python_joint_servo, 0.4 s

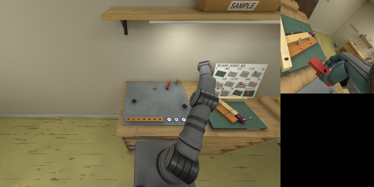R joints 30 55 7 44 -35 106 128, 452 -307 1021, 0 0 -100, -90 -43 0, 19, tips 13 23 104, 20 55 105, 6 55 105. Torso joints 574. Base. Head 0 49. Camera 18 158 1544, 66 0 -75, 0 -100 0
arm.servo_j([0.532, 0.954, 0.130, 0.762, -0.610, 1.842, 2.227])
arm.gripper.move(0.019)
arm.move_thumb(0.013, 0.023, 0.104)
arm.move_index(0.020, 0.055, 0.105)
arm.move_middle(0.006, 0.055, 0.105)
torso.move(0.574)
base.move(0.000, 0.000, 0.000)
head.move(0.000, 0.849)

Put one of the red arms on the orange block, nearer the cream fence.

arm.servo_j([0.531, 0.956, 0.130, 0.759, -0.610, 1.843, 2.227])
arm.gripper.move(0.005)
arm.move_thumb(0.014, 0.037, 0.101)
arm.move_index(0.019, 0.048, 0.104)
arm.move_middle(0.005, 0.049, 0.103)
base.move(-0.001, -0.107, -0.001)
